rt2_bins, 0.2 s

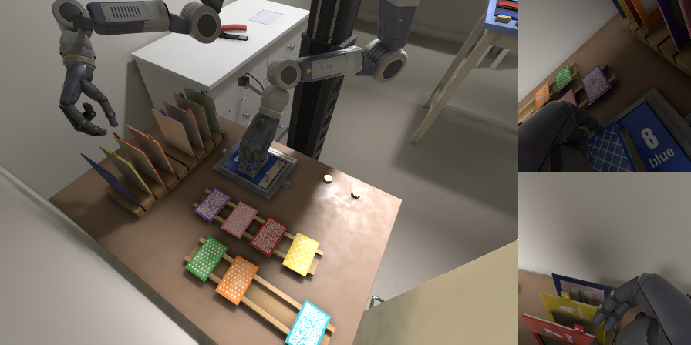R 629 -169 179, -10 58 -81, 99 11 -5, 16, tips 15 31 124, 24 62 125, 7 63 125, -10 40 66, -22 39 59. L 395 83 43, 0 2 -100, -99 -10 0, 57, tips 16 3 125, 15 -95 126, 6 -43 69, -10 -41 61, -22 -40 55. Base. Camera 742 383 571, -48 -38 -79, -63 77 1

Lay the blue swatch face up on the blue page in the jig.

0 128 128 128 128 128 128 212 128 128 128 128 128 128 128 128 128 128 128 128 128 128 128 127 127 124 128 128 128 143 127 127 127 128 128 128 128 128 128 128 127 127 128 128 128 128 128 128
